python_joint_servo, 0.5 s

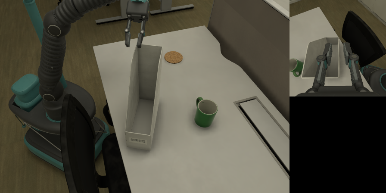R joints -28 15 54 -62 109 -103, 556 45 1054, 27 -80 -53, -95 -31 -1, 26. Torso joints 152. Camera 878 -487 1508, -30 57 -76, 89 46 0
arm.servo_j([-0.492, 0.262, 0.946, -1.081, 1.898, -1.796])
arm.gripper.move(0.026)
torso.move(0.152)

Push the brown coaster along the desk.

arm.servo_j([-0.530, 0.270, 0.929, -1.076, 1.922, -1.743])
arm.gripper.move(0.000)
